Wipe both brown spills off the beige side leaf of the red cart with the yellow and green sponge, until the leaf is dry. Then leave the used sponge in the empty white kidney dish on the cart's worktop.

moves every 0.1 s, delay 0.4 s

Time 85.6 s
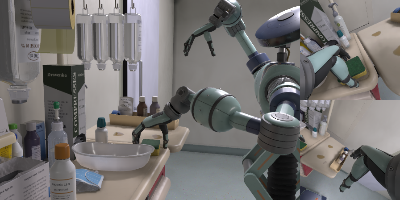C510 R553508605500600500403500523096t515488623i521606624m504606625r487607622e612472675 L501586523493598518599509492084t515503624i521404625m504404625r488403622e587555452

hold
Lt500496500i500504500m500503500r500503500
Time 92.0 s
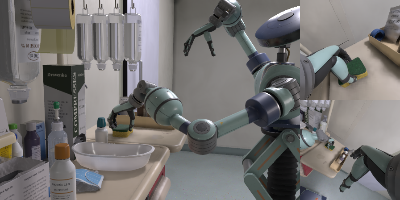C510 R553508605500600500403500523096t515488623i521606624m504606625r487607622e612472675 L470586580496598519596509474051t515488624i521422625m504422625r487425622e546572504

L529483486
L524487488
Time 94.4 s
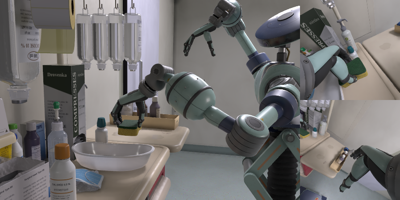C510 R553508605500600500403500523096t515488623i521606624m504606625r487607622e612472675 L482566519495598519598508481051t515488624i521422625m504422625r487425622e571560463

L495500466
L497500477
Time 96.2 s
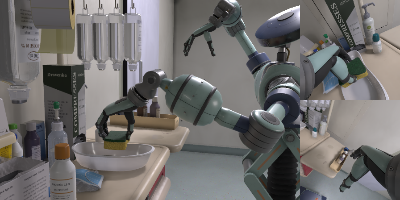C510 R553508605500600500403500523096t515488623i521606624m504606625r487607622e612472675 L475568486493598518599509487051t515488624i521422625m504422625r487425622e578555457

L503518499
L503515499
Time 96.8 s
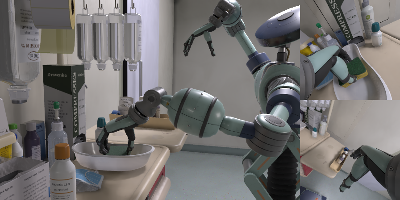C510 R553508605500600500403500523096t515488623i521606624m504606625r487607622e612472675 L475582486493598518599509489051t515488624i521422625m504422625r487425622e582557455

Lt500497500i500499500m500499500r500500499
Lt500504501i500492501m500492501r500491500
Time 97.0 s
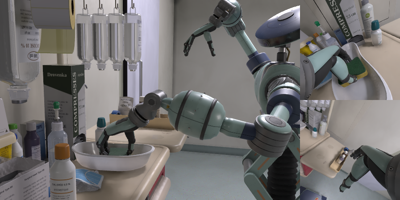C510 R553508605500600500403500523096t515488623i521606624m504606625r487607622e612472675 L475583486493598518599509489051t515488624i521422625m504422625r487425622e582558455

L503499499t500512500i500485500m500485500r500482500
Lt499513500i500485500m500485500r500481500
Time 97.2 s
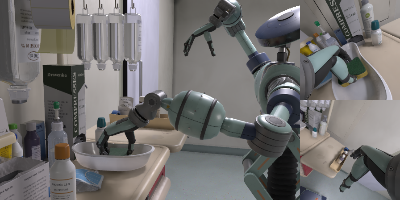C510 R553508605500600500403500523096t515488623i521606624m504606625r487607622e612472675 L475583486493598518599509489051t515488624i521422625m504422625r487425622e582558455

Lt499511499i500490499r500487499
Lt500505500
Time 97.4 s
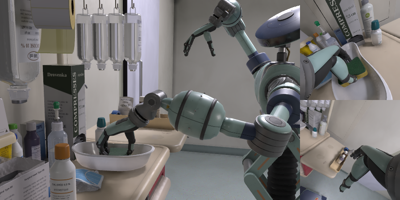C510 R553508605500600500403500523096t515488623i521606624m504606625r487607622e612472675 L475583486493598518599509489053t516489624i521421626m504421625r487424622e582558455

hold
Lm500499500
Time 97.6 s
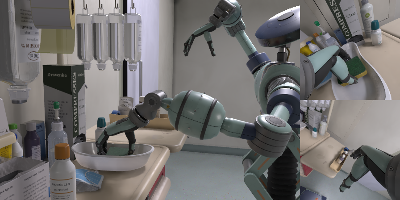C510 R553508605500600500403500523096t515488623i521606624m504606625r487607622e612472675 L475583486493598518599509489070t515496625i521411626m504411626r487412622e582558455

hold
hold
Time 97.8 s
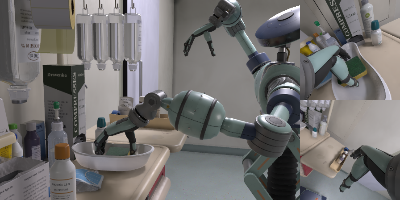C510 R553508605500600500403500523096t515488623i521606624m504606625r487607622e612472675 L475583486493598518599509489083t515502624i521405626m504405625r487404622e582558455

L503499498
L503498498
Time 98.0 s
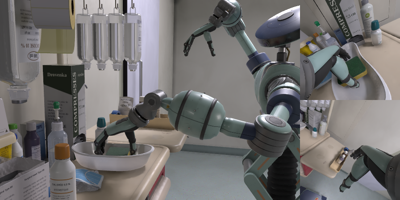C510 R553508605500600500403500523096t515488623i521606624m504606625r487607622e612472675 L475583486493598518599509489084t515503625i521404625m504404625r487403621e582558455

L504498499
L504498499
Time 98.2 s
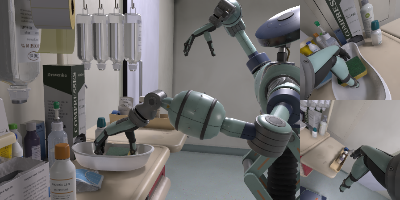C510 R553508605500600500403500523096t515488623i521606624m504606625r487607622e612472675 L475583486493598518599509489084t515503625i521404625m504404625r487403621e582558455

L504494499
L503486499
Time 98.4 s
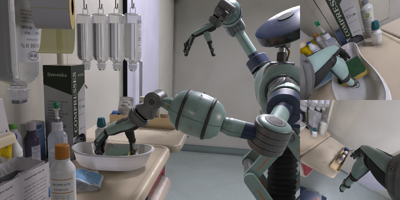C510 R553508605500600500403500523096t515488623i521606624m504606625r487607622e612472675 L475583486493598518599509489084t515503625i521404625m504404625r487403621e583558455

L503477498
L503470498
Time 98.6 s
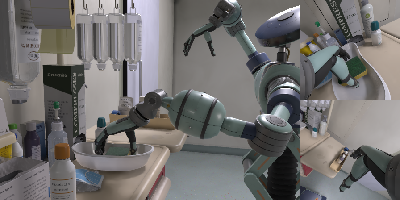C510 R553508605500600500403500523096t515488623i521606624m504606625r487607622e612472675 L475582486493598518599509489084t515503625i521404625m504404625r487403621e583557454

L509466498
L520466497
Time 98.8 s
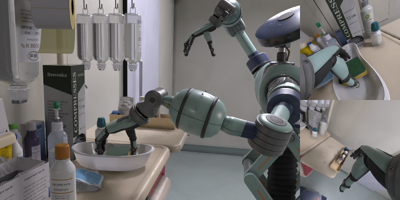C510 R553508605500600500403500523096t515488623i521606624m504606625r487607622e612472675 L476581486493598518599509489084t515503625i521404625m504404625r487403621e583557454

L532472495
L542483492e529475483
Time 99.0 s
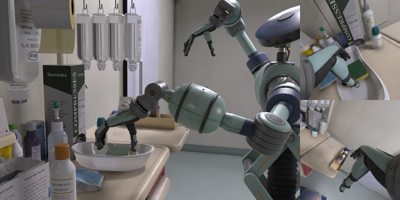C510 R553508605500600500403500523096t515488623i521606624m504606625r487607622e612472675 L476575486493598518599509489084t515503625i521404625m504404625r487403621e582556455

L542492492500500500500e533467484
L533495495
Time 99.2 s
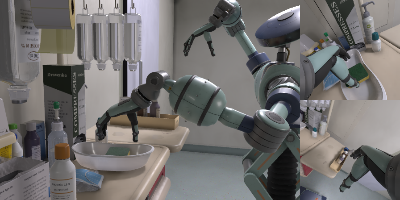C510 R553508605500600500403500523096t515488623i521606624m504606625r487607622e612472675 L478567486493598518599509489084t515503625i521404625m504404625r487403621e581555455

L520498498
hold
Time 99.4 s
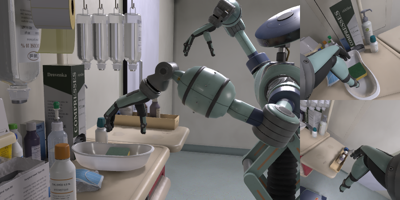C510 R552508605500600500403500523096t515488623i521606624m504606625r487607622e612472675 L483562486493598518599509489084t515503625i521404625m504404625r487403621e585550452

hold
L503501498
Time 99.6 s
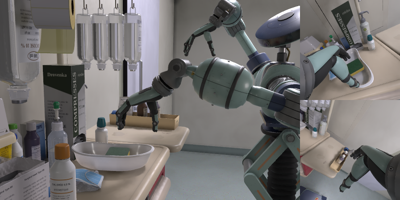C510 R553508605500600500403500523096t515488623i521606624m504606625r487607622e612472675 L493560484493598518599509489084t515503625i521404625m504404625r487403621e597539447

hold
hold
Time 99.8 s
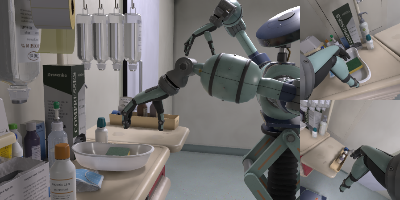C510 R553508605500600500403500523096t515488623i521606624m504606625r487607622e612472675 L496559484493598518599509490084t515503625i521404625m504404625r487403621e602532446

hold
hold
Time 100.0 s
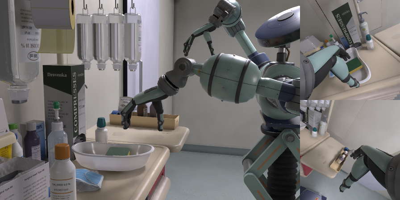C510 R552508605500600500403500523096t515488623i521606624m504606625r487607622e612472675 L495560484493598518599509489084t515503625i521404625m504404625r487403621e602532446

hold
hold
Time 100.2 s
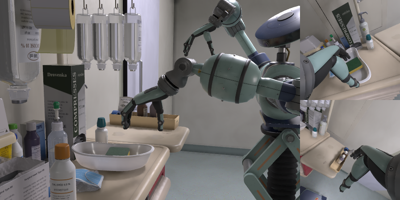C510 R552508605500600500403500523096t515488623i521606624m504606625r487607622e612472675 L496559484493598518599509489084t515503625i521404625m504404625r487403621e603531446

hold
hold
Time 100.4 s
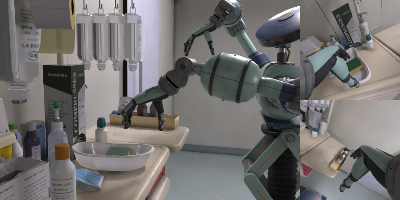C510 R553508605500600500403500523096t515488623i521606624m504606625r487607622e612472675 L496559484493598518599509489084t515503625i521404625m504404625r487403621e603531446

hold
hold
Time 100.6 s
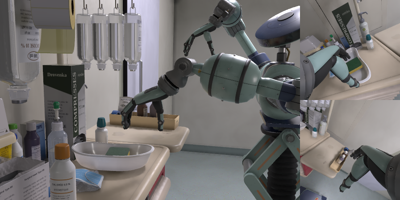C510 R553508605500600500403500523096t515488623i521606624m504606625r487607622e612472675 L496559484493598518599509489084t515503625i521404625m504404625r487403621e602531446

hold
hold
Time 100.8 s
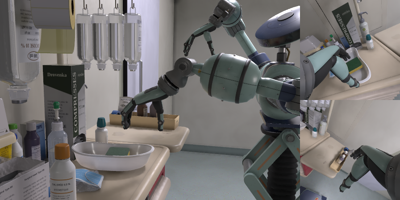C510 R553508605500600500403500523096t515488623i521606624m504606625r487607622e612472675 L496559484493598518599509489084t515503625i521404625m504404625r487403621e602531446

hold
hold
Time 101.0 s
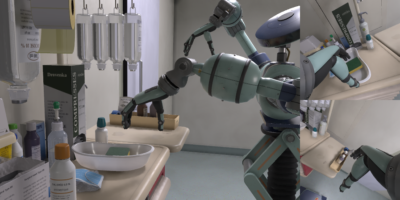C510 R553508605500600500403500523096t515488623i521606624m504606625r487607622e612472675 L496559484493598518599509489084t515503625i521404625m504404625r487403621e602531446

hold
hold
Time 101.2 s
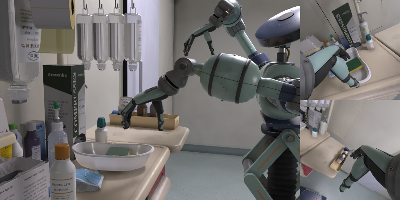C510 R553508605500600500403500523096t515488623i521606624m504606625r487607622e612472675 L496559484493598518599509489084t515503625i521404625m504404625r487403621e602531446

done
